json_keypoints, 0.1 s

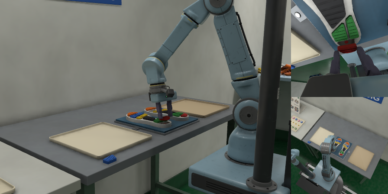R 354 145 64, -20 4 -98, -20 -98 0, 40. Base. Camera -365 1087 382, 63 -75 -20, -76 -65 0
{"arm": {"points": [377.9, 140.3, 181.6, 359.8, 174.1, 64.0, 347.8, 115.3, 64.2]}, "base": [0.0, 0.0, 0.000]}

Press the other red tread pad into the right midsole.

{"arm": {"points": [378.0, 140.6, 181.5, 358.9, 169.7, 63.9, 349.0, 120.0, 64.2]}}
